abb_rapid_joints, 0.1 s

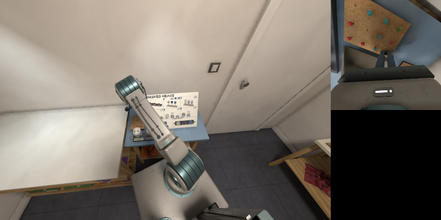R joints -16 59 -16 86 15 39 76, 630 35 44, -3 -8 -100, 99 15 -5, 7. Torso joints 587. Camera -6 115 816, 59 -29 -75, -44 -90 0
MoveAbsJ [-15.9,59.4,-16.3,85.7,15.3,39.4,76.1], vmax, fine, tool0;
g_MoveTo 7.4;
Set_torso [587.4];

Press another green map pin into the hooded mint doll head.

MoveAbsJ [-16.2,57.8,-16.5,86.6,14.9,40.2,75.8], vmax, fine, tool0;
g_MoveTo 0.4;
